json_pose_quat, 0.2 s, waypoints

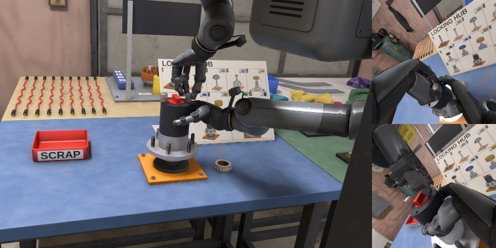R 478 18 164, 41 87 -26, 91 -42 0, 77, tips 17 1 124, 28 94 125, 6 95 124, -17 94 121. L 470 -14 235, 0 0 -100, -100 -8 0, 23, tips 16 -27 123, 25 -67 124, 6 -67 124, -13 -40 67. Base. Camera -294 539 505, 76 -55 -36, -56 -83 8
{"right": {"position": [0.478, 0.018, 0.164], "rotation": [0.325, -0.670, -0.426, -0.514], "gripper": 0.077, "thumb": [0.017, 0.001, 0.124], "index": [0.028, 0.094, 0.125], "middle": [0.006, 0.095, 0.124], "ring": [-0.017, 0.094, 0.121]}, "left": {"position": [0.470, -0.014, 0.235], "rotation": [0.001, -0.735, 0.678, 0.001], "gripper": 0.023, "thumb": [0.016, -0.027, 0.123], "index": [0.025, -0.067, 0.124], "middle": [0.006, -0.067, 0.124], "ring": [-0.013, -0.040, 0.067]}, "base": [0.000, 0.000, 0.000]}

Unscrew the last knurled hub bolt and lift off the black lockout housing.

{"right": {"position": [0.478, 0.017, 0.164], "rotation": [0.327, -0.670, -0.425, -0.514], "gripper": 0.062, "thumb": [0.020, 0.043, 0.119], "index": [0.029, 0.070, 0.125], "middle": [0.005, 0.081, 0.123], "ring": [-0.021, 0.087, 0.122]}, "left": {"position": [0.470, -0.016, 0.235], "rotation": [0.001, -0.743, 0.669, 0.001], "gripper": 0.017, "thumb": [0.016, -0.030, 0.123], "index": [0.025, -0.064, 0.124], "middle": [0.006, -0.063, 0.124], "ring": [-0.013, -0.040, 0.066]}}
